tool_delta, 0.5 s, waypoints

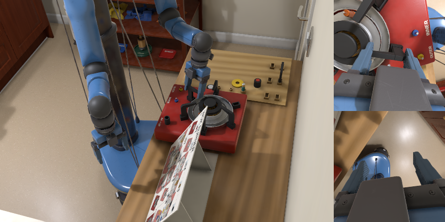R -286 1113 893, 1 100 -5, -84 -2 -55, 94. L 20 1125 1206, -19 97 -18, -68 0 74, 63. Base. Camera 1259, -6 71 70, 100 8 0

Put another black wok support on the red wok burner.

R501500500 L500500501500500500513 B500500500
